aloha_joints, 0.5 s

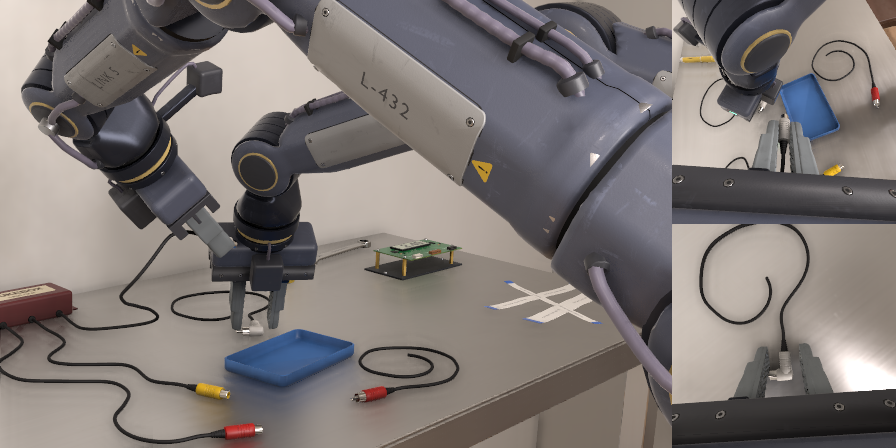R joints -19 80 -22 36 -21 53 58, 744 -109 18, 36 -24 -90, -55 -83 0, 30. L joints -3 60 2 53 28 62 60, 662 21 144, 9 -73 -68, -92 20 -33, 11. Torso joints 540. Camera -54 620 361, 67 -72 -21, -73 -69 4
[-0.050, 1.044, 0.033, 0.931, 0.490, 1.085, 1.054, 0.10, -0.327, 1.401, -0.384, 0.631, -0.365, 0.929, 1.013, 0.28, 0.540]

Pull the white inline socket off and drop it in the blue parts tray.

[-0.060, 1.048, 0.028, 0.936, 0.493, 1.074, 1.075, 0.00, -0.346, 1.325, -0.386, 0.702, -0.367, 0.932, 1.001, 0.28, 0.540]
